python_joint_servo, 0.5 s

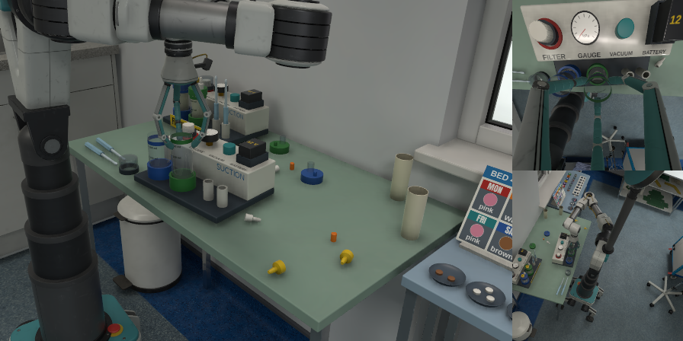R joints 87 50 -93 138 -96 89 19, 275 -128 939, -1 -1 -100, -35 -94 1, 45, tips 0 -29 198, 25 15 199, -25 14 199. Torso joints 381. Base. Camera -241 -1096 1394, 55 72 -44, 80 -59 3
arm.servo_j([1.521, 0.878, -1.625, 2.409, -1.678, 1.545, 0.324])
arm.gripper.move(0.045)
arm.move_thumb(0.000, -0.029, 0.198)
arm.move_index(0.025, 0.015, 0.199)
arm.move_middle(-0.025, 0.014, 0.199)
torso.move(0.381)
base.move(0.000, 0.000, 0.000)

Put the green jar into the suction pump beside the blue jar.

arm.servo_j([1.494, 0.876, -1.642, 2.404, -1.718, 1.532, 0.323])
arm.gripper.move(0.031)
arm.move_thumb(0.000, -0.015, 0.195)
arm.move_index(0.004, 0.004, 0.193)
arm.move_middle(-0.004, 0.002, 0.192)
